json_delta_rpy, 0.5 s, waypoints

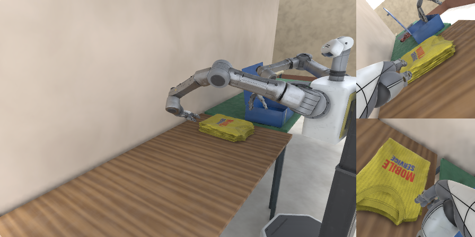R 519 -115 206, -28 1 -96, 96 -3 -28, 104, tips 9 -10 133, 25 110 135, 7 112 136, -12 113 131. L 674 392 158, 4 -15 -99, -24 96 -16, 39, tips 31 -105 101, 29 -155 104, 5 -166 110, -19 -157 106. Base. Camera -309 1283 741, 72 -59 -36, -64 -77 -2

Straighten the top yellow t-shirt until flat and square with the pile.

{"right": {"position": {"x": 0.2, "y": -0.2, "z": 0.0}, "thumb": {"thumb_x": 0.3, "thumb_y": 0.1, "thumb_z": 0.5}, "index": {"index_x": 0.2, "index_y": 1.6, "index_z": -0.8}, "middle": {"middle_x": -0.1, "middle_y": 0.2, "middle_z": 0.0}}, "left": {"position": {"x": 0.7, "y": 0.7, "z": 1.3}, "rotation": {"roll": 0.1, "pitch": 0.1, "yaw": 0.0}, "thumb": {"thumb_x": -0.3, "thumb_y": -0.1, "thumb_z": 0.1}, "index": {"index_x": 0.0, "index_y": 0.1, "index_z": 0.1}, "middle": {"middle_x": -0.2, "middle_y": -0.5, "middle_z": -0.3}, "ring": {"ring_x": -0.1, "ring_y": 0.4, "ring_z": -0.6}}}
